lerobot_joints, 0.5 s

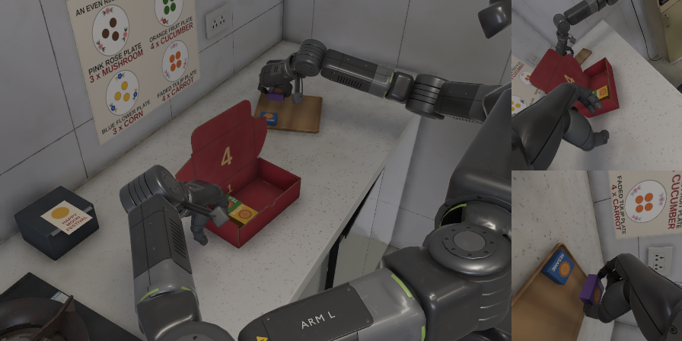R joints 61 37 -44 70 27 -62 -11, 684 -385 79, 22 -55 -81, 93 37 0, 29, tips 15 15 124, 15 74 125, 7 44 65, -10 41 58, -21 40 52. L joints 83 59 -80 100 117 -59 -48, 461 182 121, 2 -14 -99, -17 98 -14, 40, tips 15 -19 124, 24 -74 125, 6 -74 125, -10 -40 66, -21 -39 60. Torso joints 276. Base. Camera 14 676 777, 45 -65 -62, -82 -57 0
{"right_j1.pos": 60.7, "right_j2.pos": 37.1, "right_j3.pos": -44.1, "right_j4.pos": 70.4, "right_j5.pos": 26.8, "right_j6.pos": -62.1, "right_j7.pos": -10.6, "right_grip.pos": 30, "right_thumb_x.pos": 15.3, "right_thumb_y.pos": 15.3, "right_thumb_z.pos": 124.3, "right_index_x.pos": 15.0, "right_index_y.pos": 74.1, "right_index_z.pos": 125.3, "right_middle_x.pos": 6.7, "right_middle_y.pos": 44.0, "right_middle_z.pos": 64.8, "right_ring_x.pos": -9.9, "right_ring_y.pos": 41.0, "right_ring_z.pos": 57.8, "right_little_x.pos": -21.4, "right_little_y.pos": 40.1, "right_little_z.pos": 52.3, "left_j1.pos": 82.7, "left_j2.pos": 59.0, "left_j3.pos": -80.4, "left_j4.pos": 99.9, "left_j5.pos": 117.0, "left_j6.pos": -58.5, "left_j7.pos": -48.5, "left_grip.pos": 41, "left_thumb_x.pos": 14.9, "left_thumb_y.pos": -19.3, "left_thumb_z.pos": 124.2, "left_index_x.pos": 23.9, "left_index_y.pos": -73.9, "left_index_z.pos": 125.3, "left_middle_x.pos": 6.2, "left_middle_y.pos": -73.8, "left_middle_z.pos": 124.9, "left_ring_x.pos": -10.0, "left_ring_y.pos": -39.8, "left_ring_z.pos": 66.2, "left_little_x.pos": -21.3, "left_little_y.pos": -39.0, "left_little_z.pos": 59.6, "t1.pos": 276.1, "forward.pos": 0.0, "left.pos": 0.0, "turn_left.pos": 0.0}

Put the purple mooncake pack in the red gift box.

{"right_j1.pos": 55.2, "right_j2.pos": 49.9, "right_j3.pos": -42.6, "right_j4.pos": 98.0, "right_j5.pos": 41.6, "right_j6.pos": -65.8, "right_j7.pos": -16.8, "right_grip.pos": 14, "right_thumb_x.pos": 16.1, "right_thumb_y.pos": 27.5, "right_thumb_z.pos": 122.6, "right_index_x.pos": 16.3, "right_index_y.pos": 61.9, "right_index_z.pos": 123.1, "right_middle_x.pos": 6.7, "right_middle_y.pos": 45.0, "right_middle_z.pos": 62.8, "right_ring_x.pos": -9.9, "right_ring_y.pos": 42.1, "right_ring_z.pos": 55.8, "right_little_x.pos": -21.1, "right_little_y.pos": 40.3, "right_little_z.pos": 52.1, "left_j1.pos": 82.7, "left_j2.pos": 58.9, "left_j3.pos": -80.4, "left_j4.pos": 99.8, "left_j5.pos": 117.0, "left_j6.pos": -58.6, "left_j7.pos": -48.5, "left_grip.pos": 42, "left_thumb_x.pos": 14.6, "left_thumb_y.pos": -19.2, "left_thumb_z.pos": 123.9, "left_index_x.pos": 23.6, "left_index_y.pos": -74.6, "left_index_z.pos": 125.5, "left_middle_x.pos": 6.1, "left_middle_y.pos": -74.6, "left_middle_z.pos": 125.1, "left_ring_x.pos": -10.0, "left_ring_y.pos": -39.8, "left_ring_z.pos": 66.0, "left_little_x.pos": -21.2, "left_little_y.pos": -39.2, "left_little_z.pos": 59.5, "t1.pos": 275.9, "forward.pos": 0.0, "left.pos": 0.1, "turn_left.pos": 0.0}
